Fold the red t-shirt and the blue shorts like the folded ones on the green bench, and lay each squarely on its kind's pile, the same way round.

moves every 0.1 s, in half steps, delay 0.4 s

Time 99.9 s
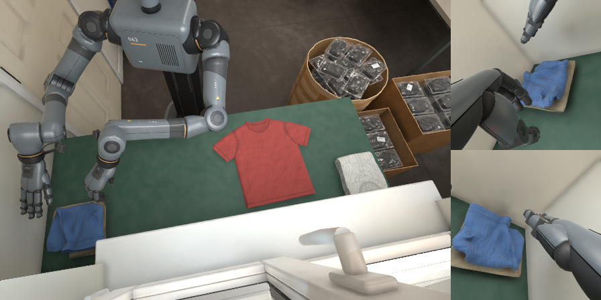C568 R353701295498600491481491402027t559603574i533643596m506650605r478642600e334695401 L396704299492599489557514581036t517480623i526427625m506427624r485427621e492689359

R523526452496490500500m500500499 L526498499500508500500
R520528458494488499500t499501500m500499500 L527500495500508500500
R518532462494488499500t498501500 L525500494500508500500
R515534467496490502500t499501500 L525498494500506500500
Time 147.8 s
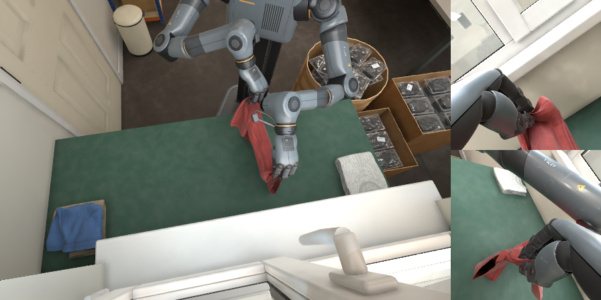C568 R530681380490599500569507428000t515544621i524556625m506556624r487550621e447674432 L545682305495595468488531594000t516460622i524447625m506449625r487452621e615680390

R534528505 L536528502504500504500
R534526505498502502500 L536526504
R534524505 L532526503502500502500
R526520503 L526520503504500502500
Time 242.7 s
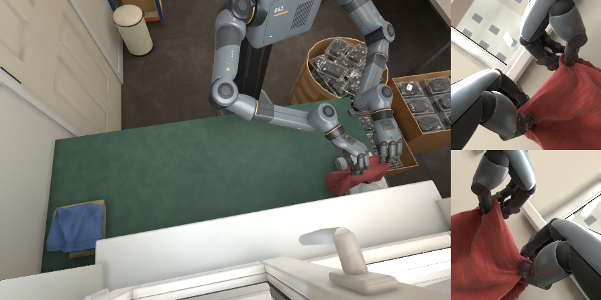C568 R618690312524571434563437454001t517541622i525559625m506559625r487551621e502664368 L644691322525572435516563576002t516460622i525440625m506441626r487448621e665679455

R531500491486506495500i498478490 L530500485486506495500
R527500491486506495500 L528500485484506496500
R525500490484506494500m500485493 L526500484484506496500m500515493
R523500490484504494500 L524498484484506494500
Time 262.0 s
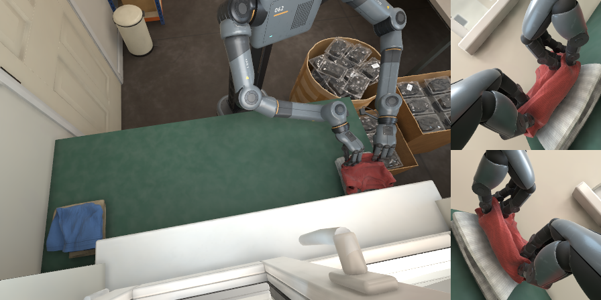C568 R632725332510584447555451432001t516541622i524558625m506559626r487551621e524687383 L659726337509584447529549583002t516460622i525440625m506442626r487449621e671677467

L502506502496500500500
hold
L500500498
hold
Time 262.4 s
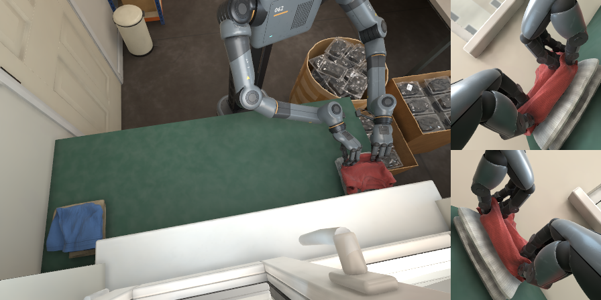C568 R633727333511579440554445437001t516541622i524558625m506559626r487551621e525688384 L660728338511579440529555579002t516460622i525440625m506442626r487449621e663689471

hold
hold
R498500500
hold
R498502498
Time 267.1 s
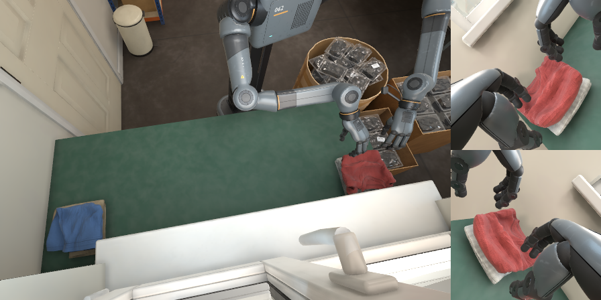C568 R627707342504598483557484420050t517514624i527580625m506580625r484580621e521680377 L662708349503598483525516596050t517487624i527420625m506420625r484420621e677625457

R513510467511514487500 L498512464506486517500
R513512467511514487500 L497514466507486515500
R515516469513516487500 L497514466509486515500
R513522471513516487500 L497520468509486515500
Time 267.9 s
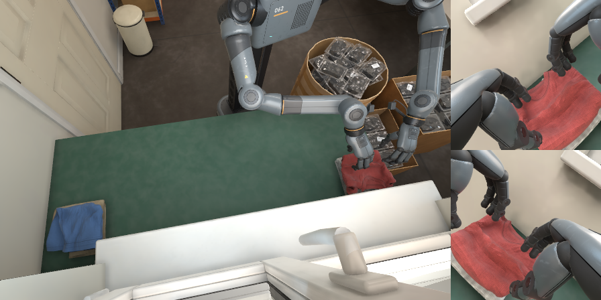C568 R633711329519598498537491407050t517514624i527580625m506580625r484580621e528680379 L661712334483598492504509600050t517487624i527420625m506420625r484420621e670633441

R502540496502504498500 L498540496
R500534498 L502534498502498500500
R500522500 L500524500
R500512502 L500512502
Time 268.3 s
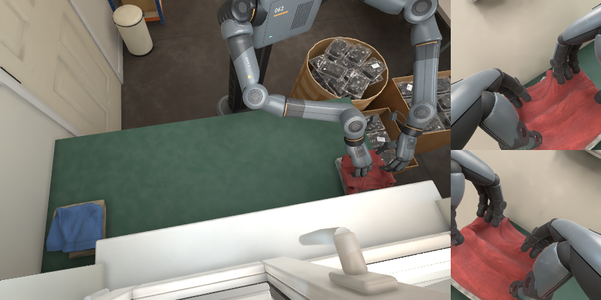C568 R635719325525597504528497404050t517514624i527580625m506580625r484580621e532682381 L660720329475597495495504600050t517487624i527420625m506420625r484420621e667640436

hold
hold
L500500500
hold
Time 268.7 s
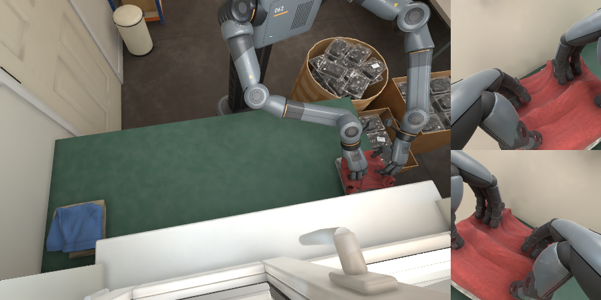C568 R635725325525597505527497404050t517514624i527580625m506580625r484580621e532683382 L660726329474597496493502600050t517487624i527420625m506420625r484420621e665644435

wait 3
R500504500 L500506500
R500510500 L498510500
R500512500 L498512500
R500510500 L500512500
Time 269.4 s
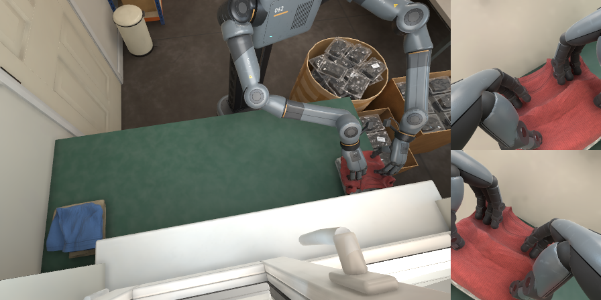C568 R635726325525597504527497404050t517514624i527580625m506580625r484580621e532683382 L660726329475597496493502600050t517487624i527420625m506420625r484420621e665644435

L500510500
L498506500
L498504500
R500504498
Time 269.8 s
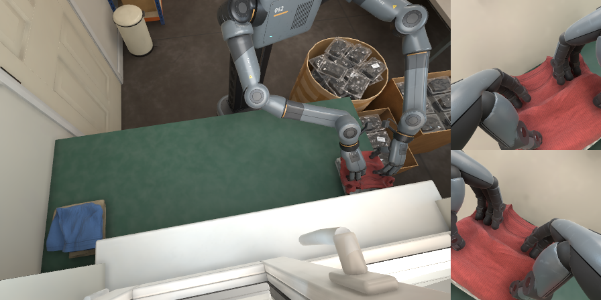C568 R635727325525597504528497404050t517514624i527580625m506580625r484580621e532684383 L660729329475597496493502600050t517487624i527420625m506420625r484420621e665646435

Rm500499500
R500502500 L500504500r500499499
hold
hold
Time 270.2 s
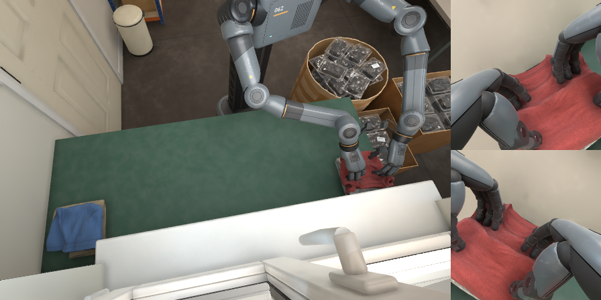C568 R635728325525597504527497404050t517514624i527580625m506580625r484580621e533684383 L659729329475597496493502600050t517487624i527420625m506420625r484420621e665646435

L498502498
hold
L500502500m500501500r500500501
hold
Rt500499500
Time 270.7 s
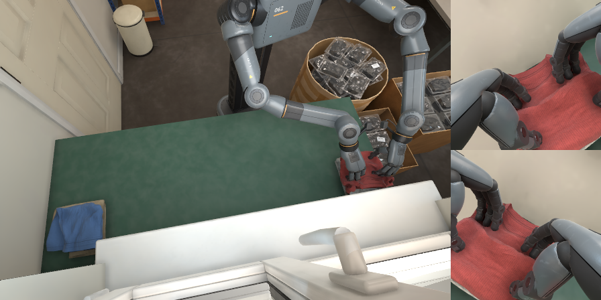C568 R635728325525597504527497404050t517514624i527580625m506580625r484580621e532684383 L659730329475597496493502600050t517487624i527420625m506420625r484420620e665647435

hold
Rt500496500i500502500m500503500r500504499 Lt501502500i500498500m500497500r500497500
R500502496t500490500i501508500m500510500r499510499 L500502496t501509499i501492500m500490500r499490500
R501502494t500483499i501513500m500518499r498518499 L501502494t501517499i501487500m500483500r498483499
R503502492t500482499i501512500m500519499r498518499 L499502492t500519499i501488500m500481499r498482499
R503500492t500485499m500515499r499514499 L501502492t500516499m500485499r499486499
R503500494t500491499r499508499 L503502494r499492499
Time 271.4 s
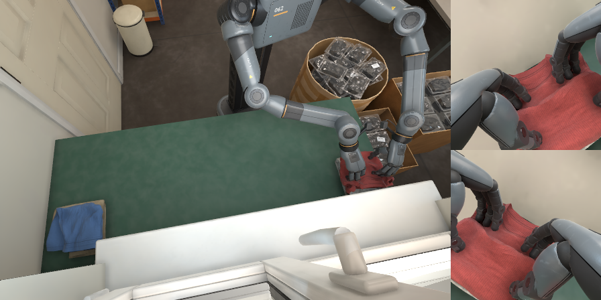C568 R635728325525597504527497404053t517512624i527581625m506581625r484582621e533684383 L659730329475597496493502600052t517487624i527419625m506419625r484418621e664647434

R503502494t500501500m500503500r500499501 L501502494
R503502492t500515502i500495501m500494501r501490501 L499502492t499490502i500502501m500502501r500505500
R501500492t501528502i499488501m500489501r501489501 L501504492t500476503i499509501m500508501r501510501
R501502492t501537499i499482500m500487500 L501504492t501464501i499516501m500512501
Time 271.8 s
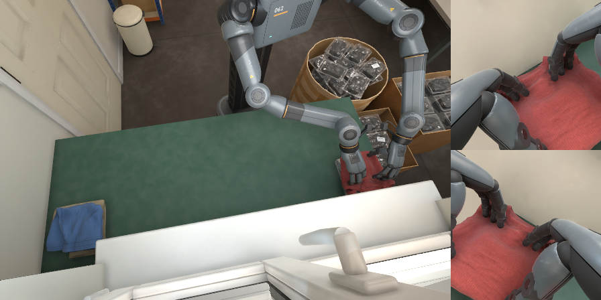C568 R636728324525597504527497404090t517492623i528594625m506601624r483601620e534683383 L660730328475597496493502600088t517507623i528406625m506399624r483399620e663648433

R501504494t501525498i499487499m500491500r500495500 L501502492t501465498i499517500m500511500
R502502496t501516496i499487498m500487499r501492500 L500504496t501479497i499511499m500508500r500505500
Rt500506498i499489498m500485499r501487500 Lt501482494i499518496m500520498r501509500
R500502500t500499500i499493499m500489500r501484500 Lt500494497i499512497m500517499r501514500
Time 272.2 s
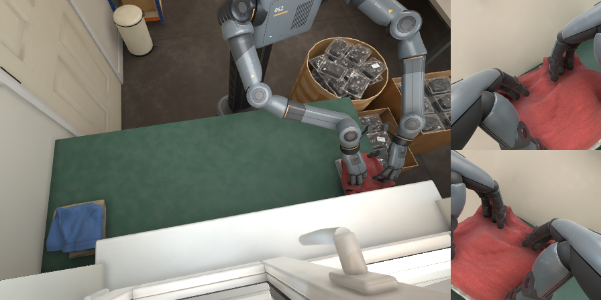C568 R636728322525597504527497404064t517510625i527587626m506594625r483593621e535682383 L660731326475597496493502600072t517495625i527411626m506403625r483405621e662649432

Rt499496501m500494500r501485500 Lt499501499i500506498r501516500
Rm500497500r501489500 Lt499505501i500501500r502517500
Rt499497500 Lt499505502i500500501
Rt500497501i500500501r500496500 L500500500t499504502i500499501
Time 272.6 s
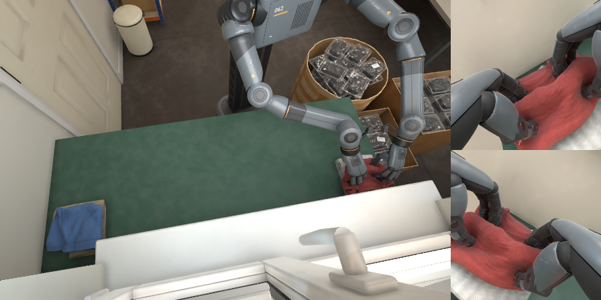C568 R636729321525597504527497404028t518530622i526571624m506578624r484582621e535682383 L660731325475597496493502600024t518466621i526431624m506420624r484413621e661650431

Rm500499501 Lt500503501m500501501r500504500
Lr500503500
Rm500499500r500498500 Li500501500m500502500r500503500
Ri500499500m500498500r500497500 Lt499501500m500501500
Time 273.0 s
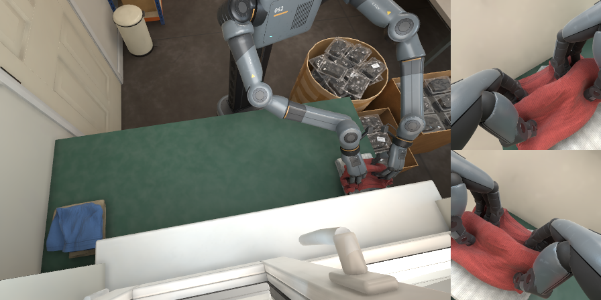C568 R636729321525597504527497404030t517526623i526570624m506574624r485569621e535682383 L660731325475597496493502600025t517471622i525432624m506427624r485431621e661650431

hold
Lt499501500
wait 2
Lt500501500
hold
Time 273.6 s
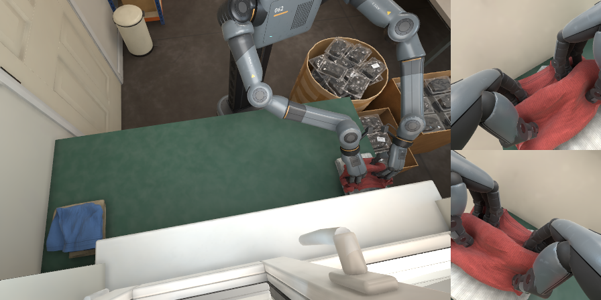C568 R636729321525597504528497404031t517523624i526569625m506572625r486566621e535682383 L660731325475597496493502600027t517474623i525432624m506429624r486435621e661650431

hold
hold
Li500499500
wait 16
R500500502 L500500502
R500500504t499498500i500502500m500501500r500502500 L500500504t500503500i500498500m500498500r500498500
R499500506t499493500i501508500m500506500r499510500 L499500506t500509501i501492501m500493501r499490500
R499500506t499488500i501513500m500510500r499515500 L497500506t500514500i501487500m500490500r499489500
R499500506t500489500i501511500m500509500r499514500 L498500504t500513500i501488500m500490500r499486500
R500500504m500506500 L500500504t500511500m500493500r499490500
Lt500508500m500495500
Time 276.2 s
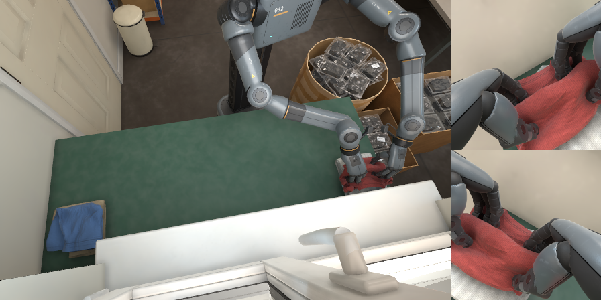C568 R636729322525597504527497404035t517521624i526572625m506574625r485569621e535683383 L660731326475597496493502600033t517477623i526429625m506426625r486432621e662650432

Ri500501500m500501500
hold
hold
Lt499500500
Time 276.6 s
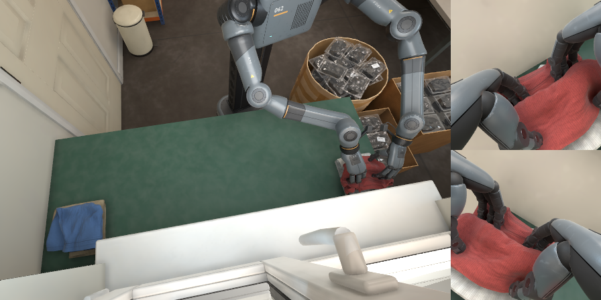C568 R636729323525597504527497404055t517511624i527582625m506583625r484582621e534683383 L660731327475597496493502600057t517491623i527417625m506416625r484418621e663649433

hold
Lt500495500i500502500m500501500r500504500
Lt501491500i500504500m500502500
L498502500t501487500i500507500m500504500
Lr500503500
Lt500495500m500504500r500505500
Li500503500m500504500r501506500
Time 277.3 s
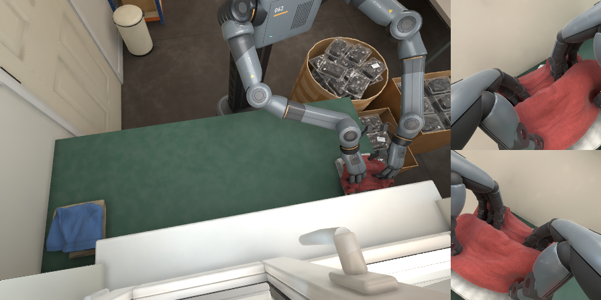C568 R636729323525597504527497404056t517510624i527583625m506583625r484582621e534683383 L660731327475597496493502600057t517490623i527418625m506416625r484419621e663649433

Lr500505500
Lm500503500r500504500
Li500501500r500503500
Lm500502500
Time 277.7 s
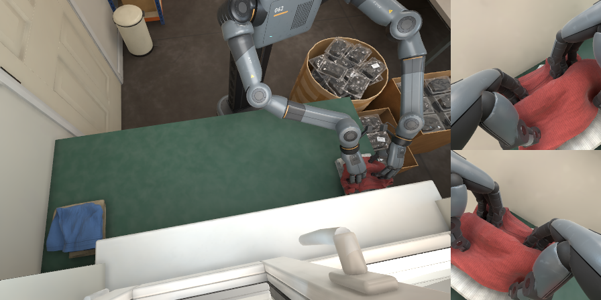C568 R636729323525597504527497404056t517510624i527583625m506583625r484582621e534683383 L659731327475597496493502600042t518480623i526424625m506420625r485424621e662649433

Li500501500r500502500
hold
Lm500501500
Lr500501499
Lm500501500
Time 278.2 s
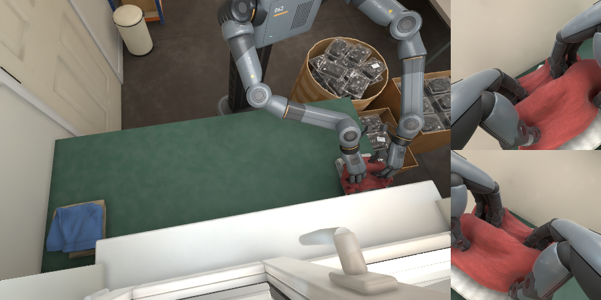C568 R636729323525597504527497404056t517510624i527583625m506583625r484582621e534683383 L659731327475597496493502600039t517480623i526427625m506424625r485430621e662649433

Lr500501500
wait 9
R498496500t500498500i500502500m500502500r500503500 L502494500t499500500
R498490500 L504484500t499504500i500497500m500498500r500495500
R496482500i500502500 L506476501t499508500i501492500m500493500r499488500
R496476502 L506470503498498500500t500511500i501489500m500491500r499485500
R496472502 L504466502498500498500
R496470502498496504500 L502468504498504496500
R498468504495494506500 L500468504498508496500
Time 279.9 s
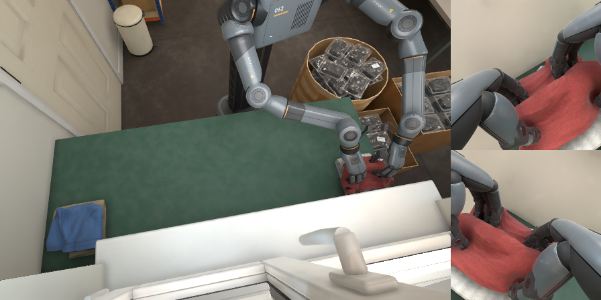C568 R636727323525597505527497404059t517509624i527584625m506585625r484585621e533683382 L660729327475597496493502600041t517482623i526425625m506423625r485428621e663647433

R497468506495494506500 L501468506499508494500
R495468506495492506500 L501468506497508494500
R495468506495490506500 L501470508497508494500
R495470510495490508500 L501468510499510492500
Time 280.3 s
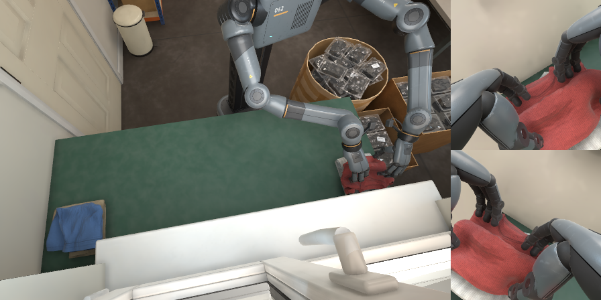C568 R635721323524597504529496404060t517509624i527585625m506585625r484585621e532681381 L661722328477597495495504600060t517491623i527416625m506415625r484415621e665641435

R495470512495488510500 L501470512499512490500
R493472513495488510500 L501472514499512490500
R493474513495488508500e489486487 L502474516499512490500
R495480514497490508500 L501478514499510492500
